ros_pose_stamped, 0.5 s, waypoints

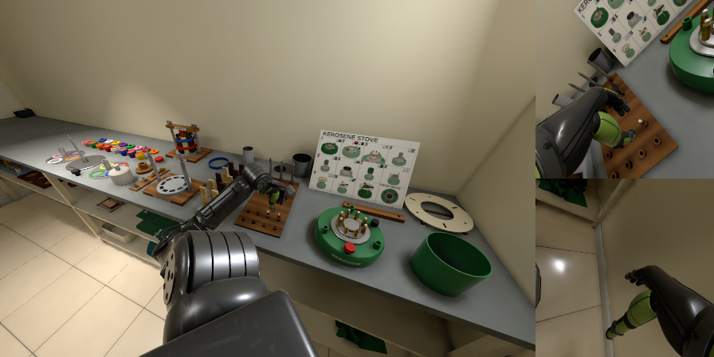R 223 -325 511, -10 -20 -97, 99 7 -12, 96, tips 15 -12 123, 21 106 124, 4 106 125, -13 107 122, -28 104 102. L 290 535 956, 1 1 -100, -81 -58 -2, 34, tips 15 -22 124, 23 -71 125, 7 -71 126, -10 -40 66, -21 -40 59. Base. Head 66 35. Camera 54 82 1438, 33 75 -57, 92 -40 0
right_pose: {position: {x: 0.2234, y: -0.3246, z: 0.5113}, orientation: {x: 0.672, y: 0.732, z: -0.108, w: 0.031}}
right_gripper: {position: 0.0960}
right_thumb: {thumb_x: 0.0150, thumb_y: -0.0121, thumb_z: 0.1231}
right_index: {index_x: 0.0211, index_y: 0.1057, index_z: 0.1242}
right_middle: {middle_x: 0.0040, middle_y: 0.1064, middle_z: 0.1253}
right_ring: {ring_x: -0.0125, ring_y: 0.1067, ring_z: 0.1216}
right_little: {little_x: -0.0282, little_y: 0.1044, little_z: 0.1022}
left_pose: {position: {x: 0.2902, y: 0.5355, z: 0.9562}, orientation: {x: -0.889, y: 0.459, z: -0.005, w: 0.007}}
left_gripper: {position: 0.0343}
left_thumb: {thumb_x: 0.0146, thumb_y: -0.0219, thumb_z: 0.1244}
left_index: {index_x: 0.0234, index_y: -0.0714, index_z: 0.1252}
left_middle: {middle_x: 0.0067, middle_y: -0.0710, middle_z: 0.1256}
left_ring: {ring_x: -0.0100, ring_y: -0.0405, ring_z: 0.0660}
left_little: {little_x: -0.0212, little_y: -0.0396, little_z: 0.0591}
base: {forward: 0.0000, left: 0.0000, turn_left: 0.000}
head: {pan: 1.157, tilt: 0.610}

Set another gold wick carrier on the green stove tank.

right_pose: {position: {x: 0.2236, y: -0.3245, z: 0.5112}, orientation: {x: 0.672, y: 0.732, z: -0.109, w: 0.031}}
right_thumb: {thumb_x: 0.0149, thumb_y: -0.0120, thumb_z: 0.1231}
right_index: {index_x: 0.0211, index_y: 0.1056, index_z: 0.1243}
right_ring: {ring_x: -0.0126, ring_y: 0.1067, ring_z: 0.1216}
left_pose: {position: {x: 0.2656, y: 0.5605, z: 0.9387}, orientation: {x: -0.910, y: 0.415, z: -0.001, w: 0.003}}
left_thumb: {thumb_x: 0.0148, thumb_y: -0.0215, thumb_z: 0.1240}
left_middle: {middle_x: 0.0067, middle_y: -0.0710, middle_z: 0.1257}
left_ring: {ring_x: -0.0100, ring_y: -0.0406, ring_z: 0.0659}
left_little: {little_x: -0.0209, little_y: -0.0396, little_z: 0.0591}
base: {forward: 0.0001, left: 0.0000, turn_left: 0.000}
